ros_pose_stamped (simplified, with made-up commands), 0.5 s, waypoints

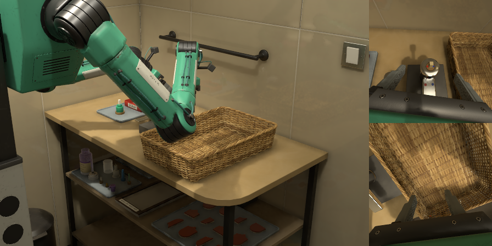R 566 -145 194, -1 0 -100, -32 -95 1, 62. L 657 70 196, 69 -17 -71, -24 -97 0, 108. Base. Camera -595 -1286 771, 66 66 -37, 71 -71 0
right_pose: {position: {x: 0.5656, y: -0.1449, z: 0.1942}, orientation: {x: 0.987, y: -0.162, z: -0.004, w: 0.002}}
right_gripper: {position: 0.0617}
left_pose: {position: {x: 0.6565, y: 0.0703, z: 0.1961}, orientation: {x: 0.917, y: -0.111, z: 0.380, w: 0.047}}
left_gripper: {position: 0.1081}
base: {forward: 0.0000, left: 0.0000, turn_left: 0.000}

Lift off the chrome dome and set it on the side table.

right_pose: {position: {x: 0.5657, y: -0.1446, z: 0.1946}, orientation: {x: 0.789, y: -0.614, z: -0.001, w: 0.004}}
left_pose: {position: {x: 0.6856, y: 0.0643, z: 0.1585}, orientation: {x: 0.917, y: -0.112, z: 0.380, w: 0.047}}
left_gripper: {position: 0.0761}
base: {forward: 0.0000, left: 0.0001, turn_left: 0.000}
